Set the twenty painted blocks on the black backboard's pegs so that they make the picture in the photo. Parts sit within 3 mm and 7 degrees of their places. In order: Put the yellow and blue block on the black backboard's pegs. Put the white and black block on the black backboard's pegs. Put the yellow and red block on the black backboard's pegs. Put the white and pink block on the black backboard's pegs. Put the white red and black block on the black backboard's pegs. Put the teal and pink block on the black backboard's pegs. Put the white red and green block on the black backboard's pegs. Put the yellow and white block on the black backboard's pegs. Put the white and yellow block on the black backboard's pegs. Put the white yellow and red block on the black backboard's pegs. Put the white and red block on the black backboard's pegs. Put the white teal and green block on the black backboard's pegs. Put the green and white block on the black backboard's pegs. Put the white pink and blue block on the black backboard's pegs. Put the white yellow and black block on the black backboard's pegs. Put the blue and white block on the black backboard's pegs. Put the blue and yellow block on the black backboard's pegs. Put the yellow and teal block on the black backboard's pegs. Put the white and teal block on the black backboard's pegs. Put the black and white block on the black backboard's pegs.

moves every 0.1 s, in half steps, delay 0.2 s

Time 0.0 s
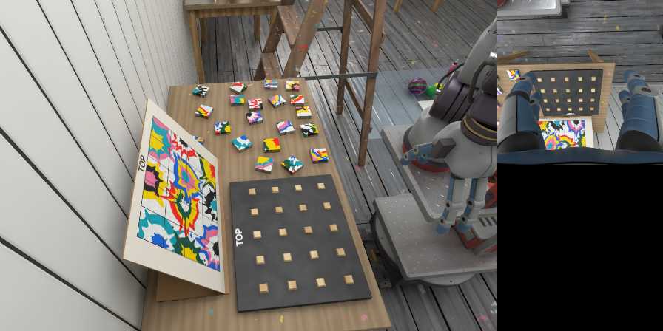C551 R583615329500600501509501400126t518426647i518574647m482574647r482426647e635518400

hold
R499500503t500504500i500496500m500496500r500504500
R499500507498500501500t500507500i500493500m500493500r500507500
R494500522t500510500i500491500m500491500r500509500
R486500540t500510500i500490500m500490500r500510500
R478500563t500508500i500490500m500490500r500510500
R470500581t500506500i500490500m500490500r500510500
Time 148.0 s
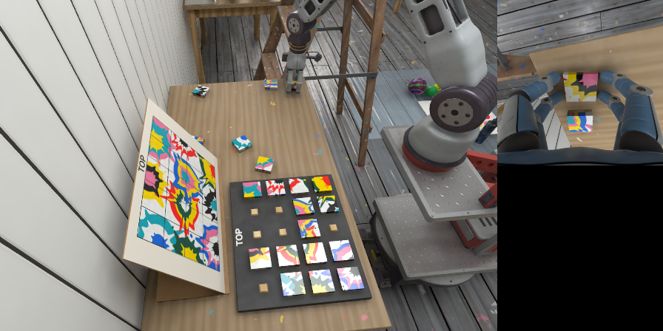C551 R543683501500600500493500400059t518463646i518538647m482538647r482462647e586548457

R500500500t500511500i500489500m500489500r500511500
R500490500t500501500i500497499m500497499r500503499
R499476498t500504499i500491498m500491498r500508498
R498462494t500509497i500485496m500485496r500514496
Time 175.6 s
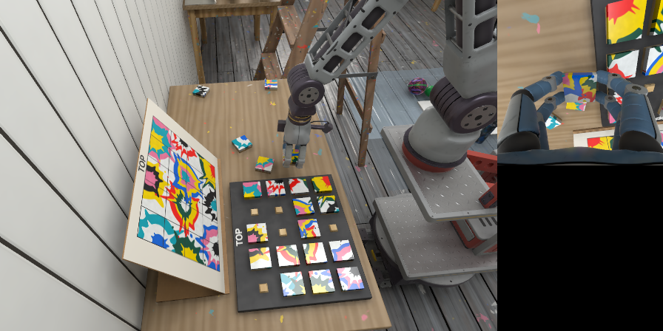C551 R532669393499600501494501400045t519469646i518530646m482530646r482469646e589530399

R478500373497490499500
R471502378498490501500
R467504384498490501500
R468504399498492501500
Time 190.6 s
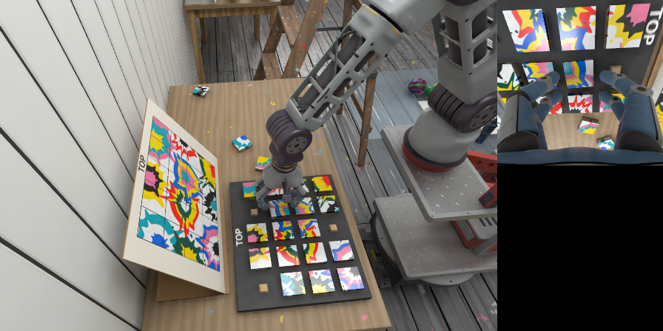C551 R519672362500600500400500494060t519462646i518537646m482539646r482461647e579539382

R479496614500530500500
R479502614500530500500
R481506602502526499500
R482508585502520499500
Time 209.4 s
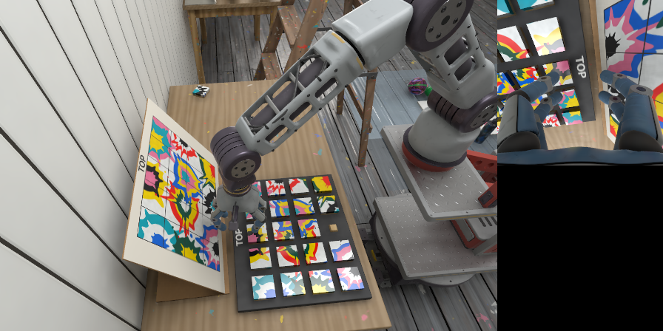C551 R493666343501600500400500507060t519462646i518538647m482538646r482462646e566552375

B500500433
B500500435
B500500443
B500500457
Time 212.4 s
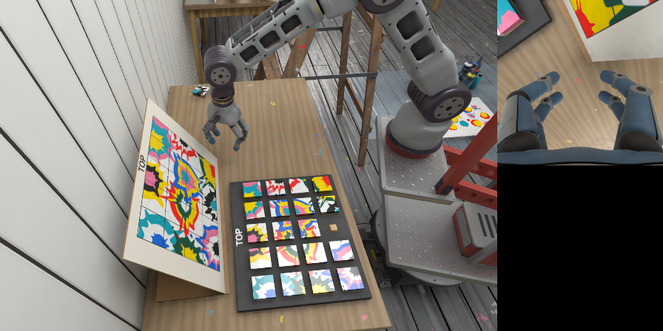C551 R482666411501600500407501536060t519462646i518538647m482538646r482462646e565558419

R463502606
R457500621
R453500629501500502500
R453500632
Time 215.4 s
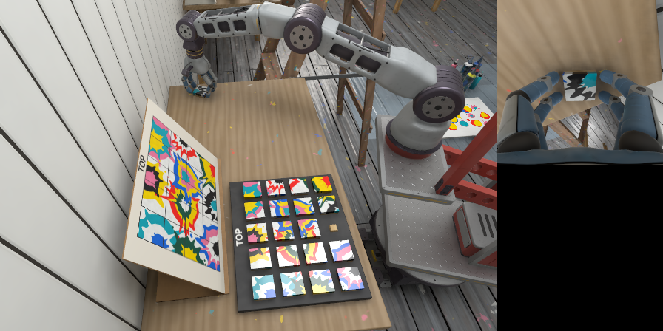C551 R452683494500600500407500537060t519462646i518538647m482538646r482462646e540606462

hold
R500502500t500502500i500498500m500498500r500502500
Rt500505500i500495500m500495500r500505500
R500504500t500508500i500492500m500492500r500508500
R500500500t500510500i500490500m500490500r500510500
R502490499t500510500i500489500m500489500r500511500
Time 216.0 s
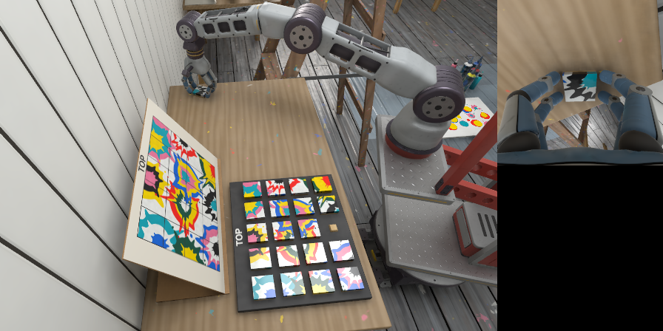C551 R452683494500600500407500537056t519464646i518536647m482537647r482464646e540606462

R502474499t500502499i500495499m500496499r500504499
R503460495500496500500t500505498i500488496m500490497r500509497
R507452489500492500500t500509497i500484495m500485496r500514496
R520452471500480500500i500486496
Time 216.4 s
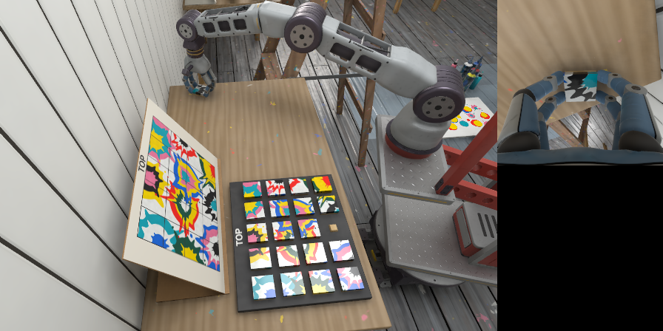C551 R452681494500600500407500537046t519470647i518532648m482532647r482469647e540605462

R535460451500466500500m500487497
R551468427500450500500
R562478412500438500500
R571486397500430500500
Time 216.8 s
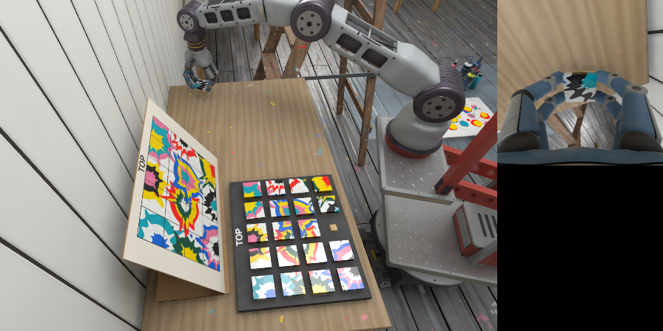C551 R456672488500600500403500524045t519469646i518530646m482530646r482469646e544592458

R576492394500426500500
R576496391500424500500
R576498391502424499500
R576500391500424497500
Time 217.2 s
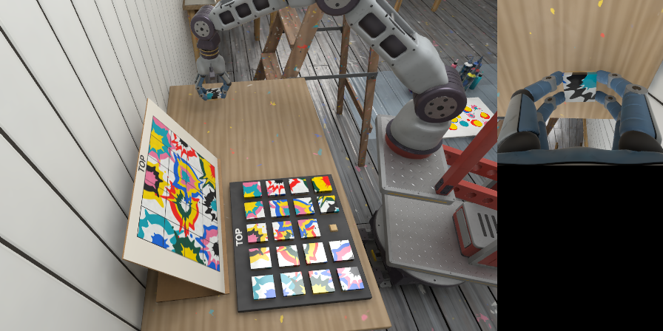C551 R469669468499600500403499477045t519469646i518530646m482530646r482469646e555570447

R576500391499424498500
R576500391499424498500
R576500391500424500500
R576500391500424500500
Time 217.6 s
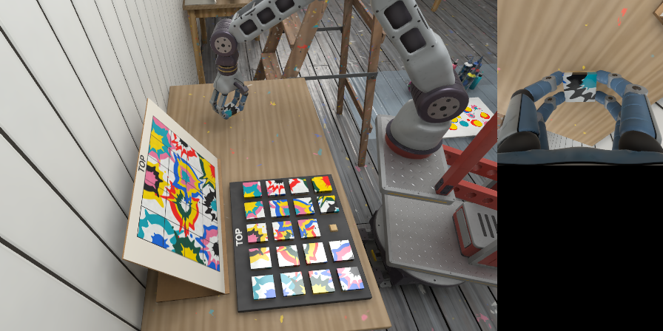C551 R485669446500600500429500430045t519469646i518530646m482530646r482469646e566557436

R576500391500424500500
R576500391502424499500
R576500391500426497500
R576500391499426498500
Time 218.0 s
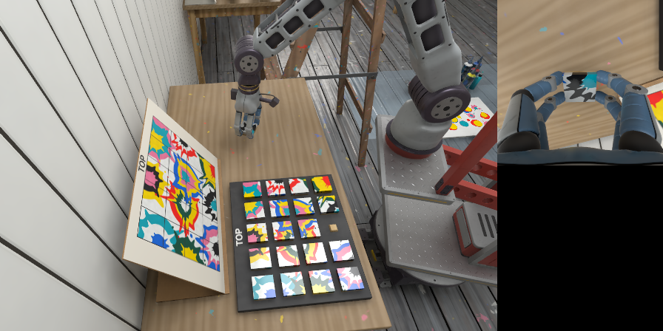C551 R500669423499600500476500403045t519469646i518530646m482530646r482469646e577548425

R577500392499424498500
R576500391500424500500
R576500391500424500500
R574500392499424498500
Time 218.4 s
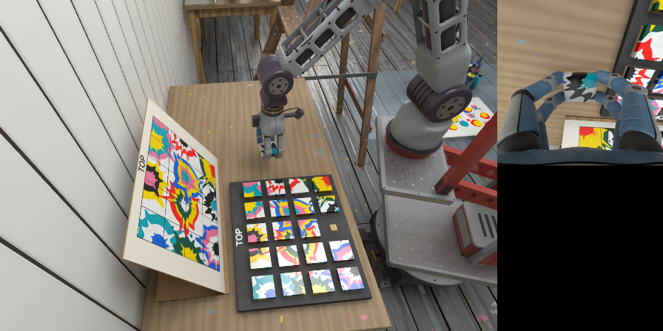C551 R516669401500600500529500404045t519469646i518530646m482530646r482469646e587543416

R574500392499424498500
R576500391499426498500
R576500391500426500500
R574502395500426500500
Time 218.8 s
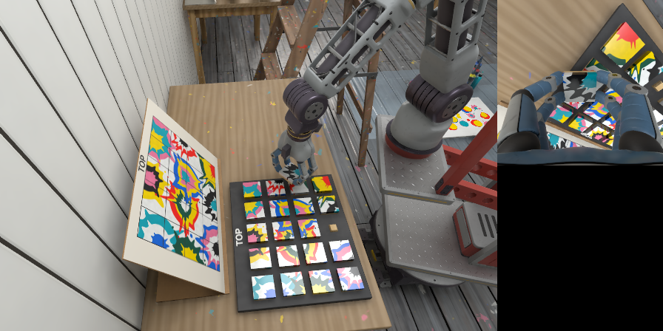C551 R531669379500600500575500433045t519469646i518530646m482530646r482469646e595541408

R569504399499430498500
R562504412499438498500
R550504428497450500500
R533504449497464500500
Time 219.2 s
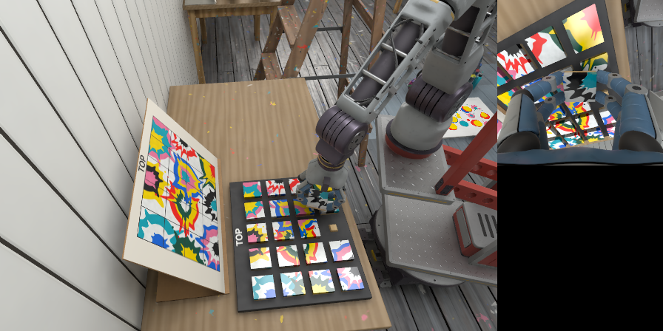C551 R547669357500600501598500479045t519469646i518530646m482530646r482469646e601541399

R522504467499478498500
R510502484500490500500
R505500493
R500500500499500498500
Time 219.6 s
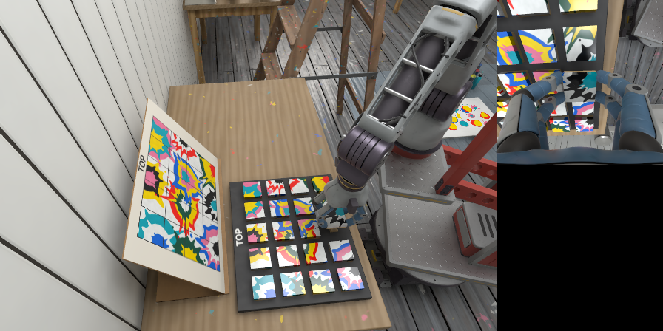C551 R554670345500600500600500507045t519469646i518530646m482530646r482469646e603541394

R500500500499500498500
hold
hold
hold
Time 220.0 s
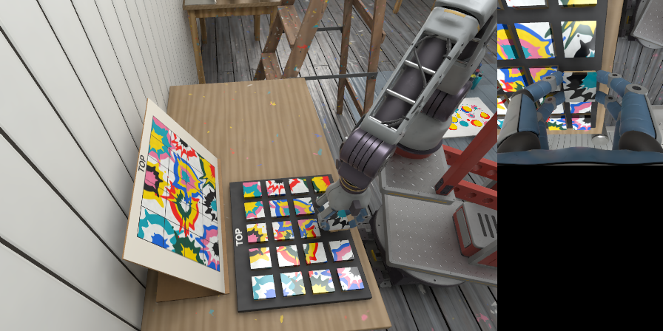C551 R555670344500600500600500509045t519469646i518530646m482530646r482469646e603542394

R500510500
R500520500
R502530499
R502532499
R502528499
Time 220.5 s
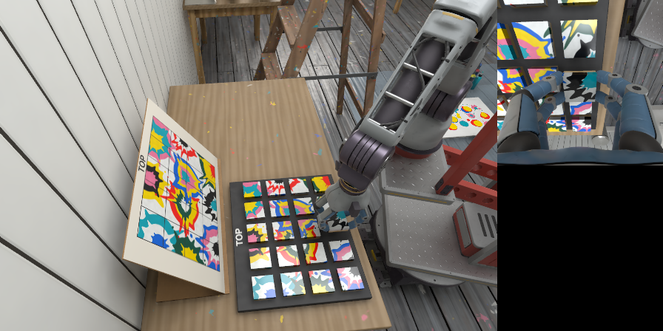C551 R555672344500600500600500509045t519469646i518530646m482530646r482469646e602542393

R500522500
R500514500
R500512500
R500508500
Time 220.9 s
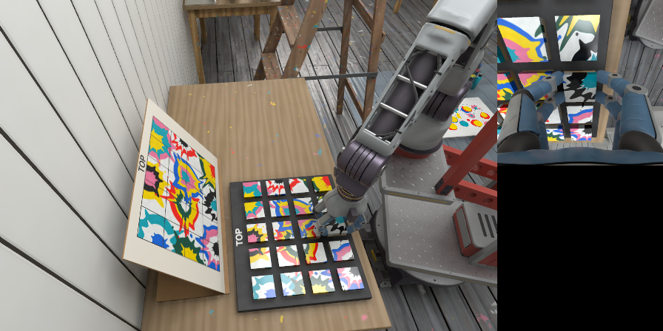C551 R555678344500600500600500509045t519469646i518530646m482530646r482469646e600544390

R500506500
hold
R500504500
hold
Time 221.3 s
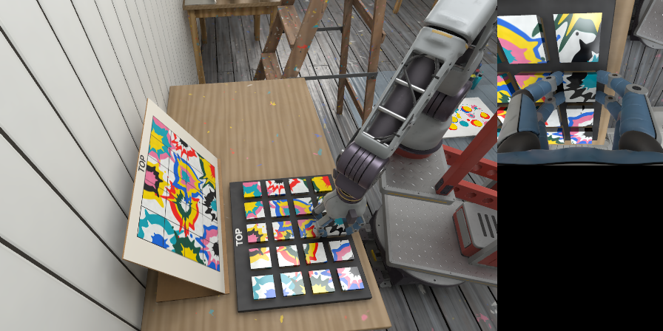C551 R555679344500600500600500509045t519469646i518530646m482530646r482469646e599545390

hold
R500506500t500505499i500493499m500494499r500507499
Rt500499500i500499500m500499500r500501500
Ri500501500m500501500r500499500
R500504500
R500502500502500499500t500499500i500501500m500501500r500498500
R500500500i500501500m500501500r500497500
R500490500t500495500i500505500m500505500r500493500
R498472501t500495500i500505500m500505500r500491500
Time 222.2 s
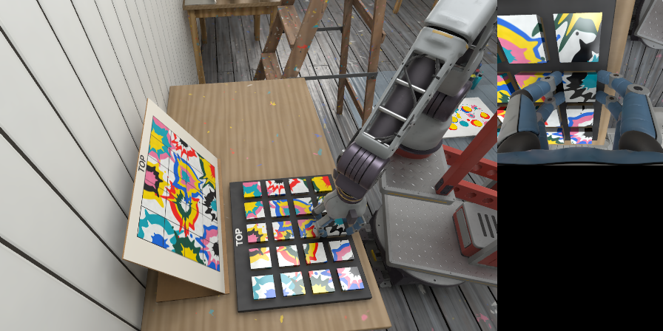C551 R555679344500600500600500509049t519467646i518532646m482532646r482469646e599545390

R499434506r500492500
R500404513500502500500i500502500m500502500r500498500
R499394530500504500500
R495408551500506500500
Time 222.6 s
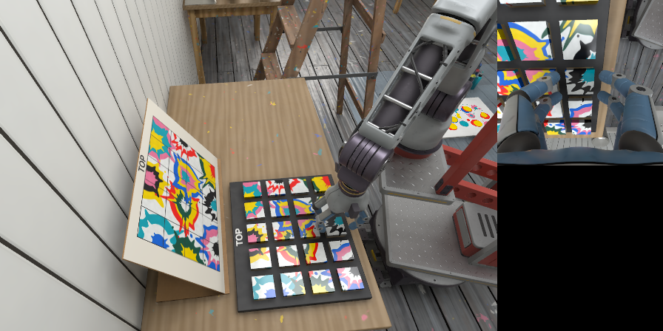C551 R555670345500600500600500509058t519462646i518537646m482537646r482460646e602542393

R493430576500508500500
R491450596502512499500
R490470607502514499500
R488484611502514499500
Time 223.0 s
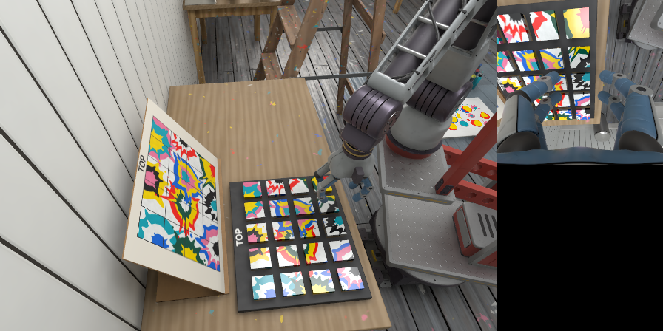C551 R554653357500600499600501504059t519462646i518537646m482537646r482461646e612536406

R488494614501514502500
R488500614503514500500
R491502611503514500500
R488504605502514499500
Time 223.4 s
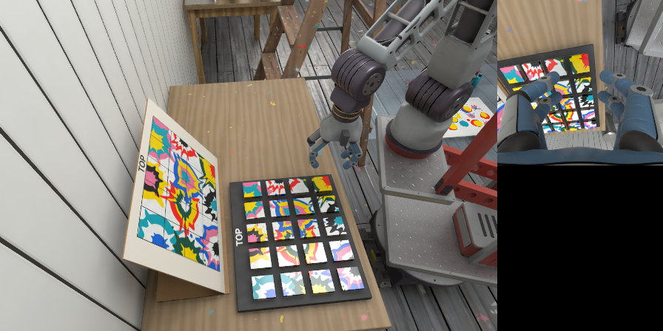C551 R552649380500600499600500494059t519462646i518537646m482537646r482461646e619533418

R491504593501512502500
R491504577503508500500
R495502553503506500500
R495502535
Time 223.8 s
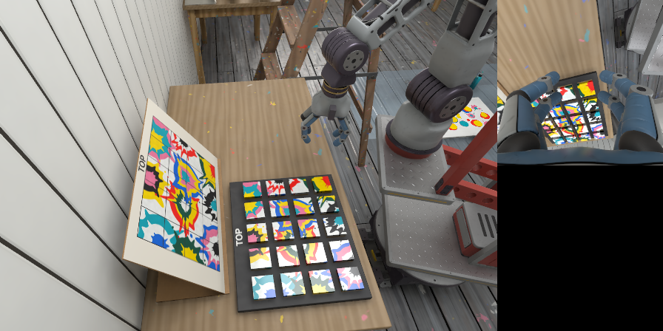C551 R550650400500600499599500485059t519462646i518537646m482537646r482461646e624532423

R498502517501502502500
hold
hold
hold
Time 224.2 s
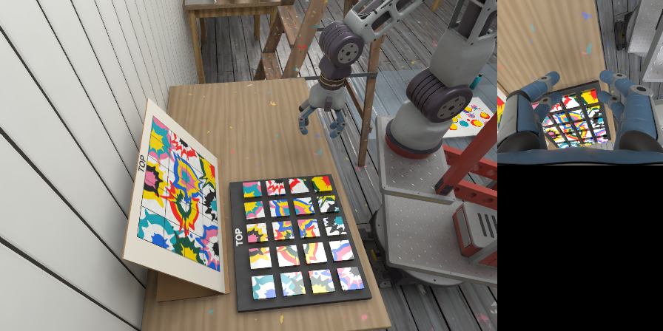C551 R549650406500600500598500483059t519462646i518537646m482537646r482461646e625531425

hold
hold
hold
hold
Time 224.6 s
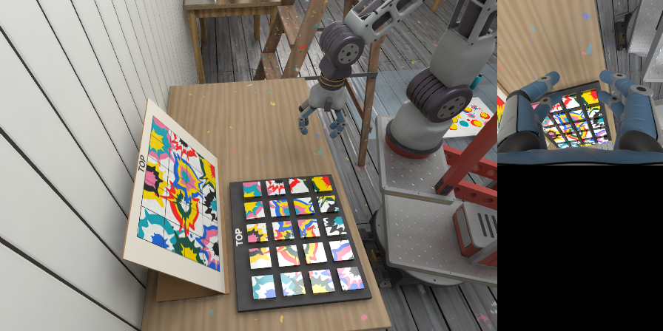C551 R549650406500600500598500483059t519462646i518537646m482537646r482461646e625531425

hold
hold
hold
hold
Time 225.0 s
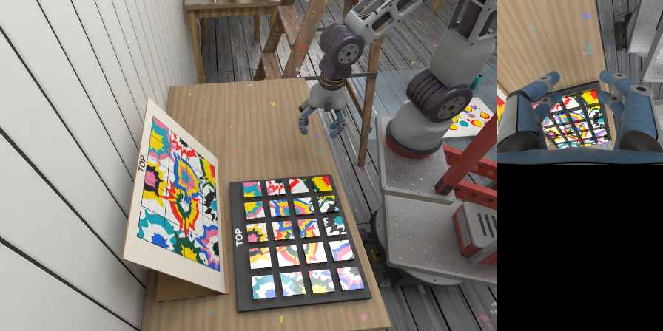C551 R549650406500600500598500483059t519462646i518537646m482537646r482461646e625531424

done
